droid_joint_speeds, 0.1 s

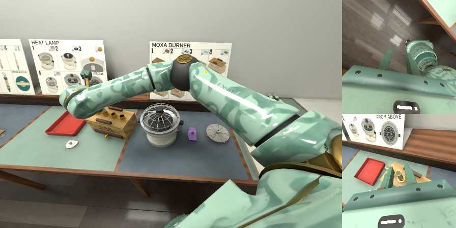R joints 105 4 -103 80 65 -92 121, 671 17 197, 84 -8 -54, -9 -100 2, 29. L joints 1 118 19 122 148 -100 56, 384 366 259, 0 1 -100, -20 -98 -1, 38. Torso joints 267. Base. Head -32 45. Camera 165 -41 504, 61 -37 -70, -52 -85 0

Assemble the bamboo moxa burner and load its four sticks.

[0.27, 0.56, 0.23, 0.48, 0.42, 0.31, -0.99, 0.73, 0.03, -0.03, -0.03, 0.00, 0.00, -0.02, 0.00, 0.66, 0.000, 0.000, 0.000, 0.00, 0.00, 0.00]
